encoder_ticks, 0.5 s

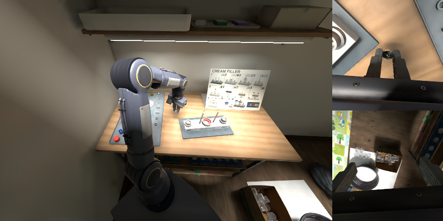R joints -20 -8 -25 102 -24 85 26, 326 -344 242, 0 0 -100, 47 88 0, 110. L joints 5 20 -10 96 -19 60 -4, 445 350 102, 0 1 -100, -3 100 1, 18. Torso joints 454. Base. Head 43 47. Camera 30 54 647, 50 46 -73, 68 -73 0
1817,1955,1768,3203,1779,3015,2344,110,2108,2272,1934,3143,1834,2734,2001,18,454,0,0,2048,2537,2585

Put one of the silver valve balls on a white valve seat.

1817,1955,1768,3203,1779,3015,2344,110,1999,2272,1994,3199,1806,2743,2041,16,454,0,0,2048,2536,2585
